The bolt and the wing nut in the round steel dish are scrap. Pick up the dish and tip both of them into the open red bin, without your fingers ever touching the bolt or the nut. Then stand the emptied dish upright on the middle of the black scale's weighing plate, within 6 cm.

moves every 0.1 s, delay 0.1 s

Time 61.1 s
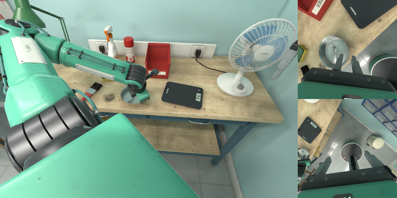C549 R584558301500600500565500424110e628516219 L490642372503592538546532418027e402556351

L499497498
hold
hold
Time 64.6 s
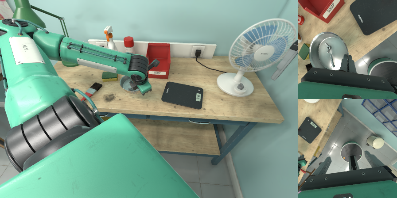C549 R584558301500600500565500424110e628517219 L494632380501592539552533421003e404562352

L532470531501504497500
L534473532500503494500
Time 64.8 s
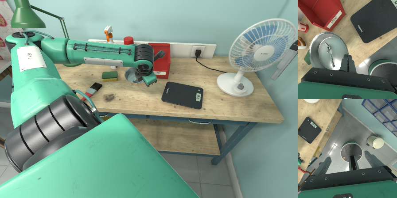C549 R584558301500600500565500424110e628516219 L500625387503592539551532420003e408574354

L535475532499503491500
L534476532498503489500
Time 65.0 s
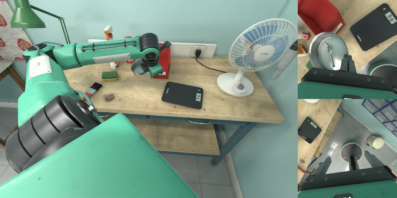C549 R584558301500600500565500424110e628516219 L506621393507592538551529419003e411579355

L534475533498503487500
L533476534497502485500
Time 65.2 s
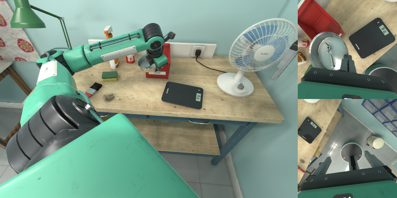C549 R584558301500600500565500424110e628516219 L515615402519592534551521416003e421588358

L532478534496502483500
L529480532496502483500
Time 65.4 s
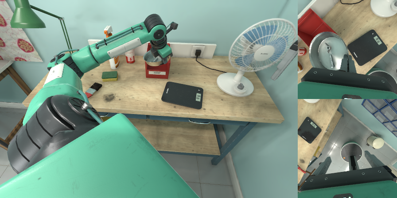C549 R584558301500600500565500424110e628516219 L521612409527591532551514415003e424590359

L525481530496502483500
L520483528496501483500
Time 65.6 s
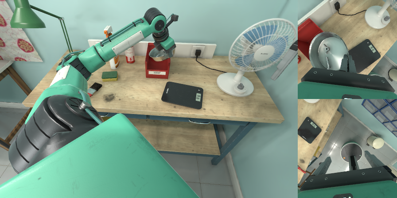C549 R584558301500600500565500424110e628516218 L529607418543587526550501414003e432594361

L515484525496501483500
L510485521495501483500
